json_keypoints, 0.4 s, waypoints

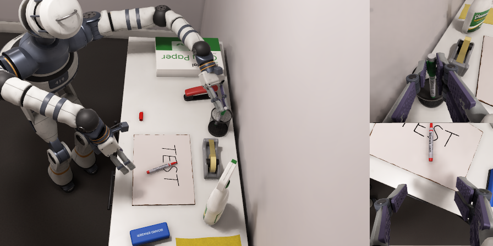R 584 -86 129, 28 30 -91, 92 -35 17, 80. L 668 334 138, 81 -28 -51, -32 -95 0, 16. Camera 1134 -505 1236, -37 49 -79, 72 69 9
{"right": {"points": [550.4, -122.0, 237.8, 538.2, -68.2, 120.1, 630.4, -103.0, 137.1]}, "left": {"points": [570.8, 367.9, 199.7, 662.4, 317.5, 138.1, 673.9, 351.1, 138.0]}}

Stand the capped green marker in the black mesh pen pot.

{"right": {"points": [550.4, -122.3, 237.7, 538.2, -68.4, 120.0, 630.4, -103.3, 137.0]}, "left": {"points": [570.4, 368.4, 190.4, 659.4, 312.2, 128.2, 674.9, 357.3, 127.9]}}
